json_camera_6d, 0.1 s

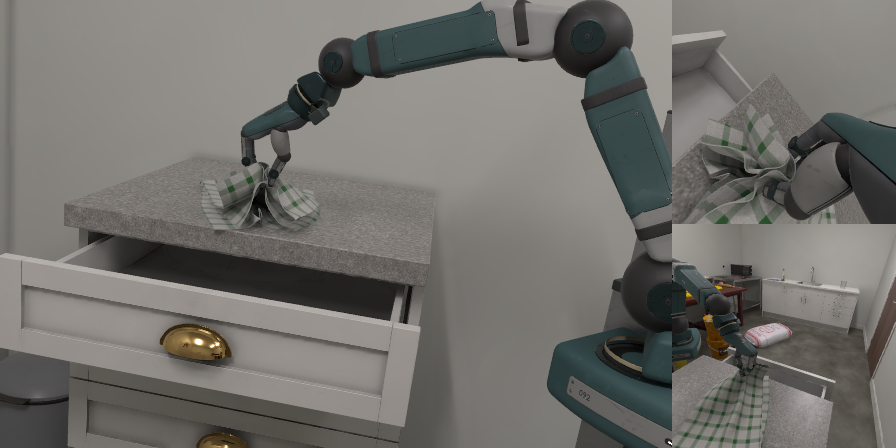R -123 -76 1118, -10 90 42, -96 -20 19, 0, tips 17 34 123, 22 51 123, 4 46 125. Camera 1200, 12 -96 -25
{"arm": {"position": [-0.123, -0.076, 1.118], "rotation": [-0.252, 0.385, -0.888, -0.962, -0.197, 0.187], "gripper": 0.000, "thumb": [0.017, 0.034, 0.123], "index": [0.022, 0.051, 0.123], "middle": [0.004, 0.046, 0.125]}}

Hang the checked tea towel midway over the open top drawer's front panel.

{"arm": {"position": [-0.122, -0.115, 1.076], "rotation": [-0.251, 0.348, -0.903, -0.962, -0.190, 0.194], "gripper": 0.000, "thumb": [0.019, 0.065, 0.108], "index": [0.019, 0.034, 0.114], "middle": [0.005, 0.034, 0.118]}}
